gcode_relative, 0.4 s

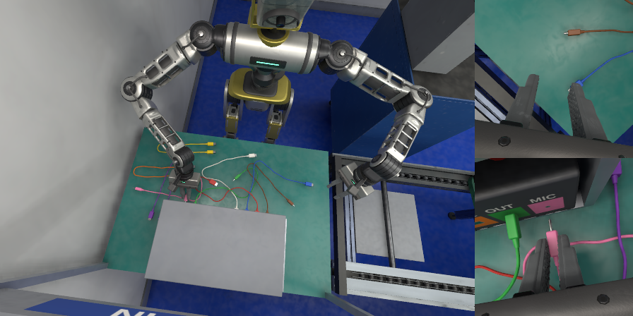R 521 -241 53, 50 0 -86, 2 -100 0, 11. L 444 314 191, 19 -28 -94, -82 -57 0, 34. Base. Camera 667 -42 971, -35 -1 -94, -14 99 4

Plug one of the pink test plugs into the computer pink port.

T1 G91 G1 X14.5 Y-1.7 Z-0.5 A0.5 B0.0 C0.1 S0.0
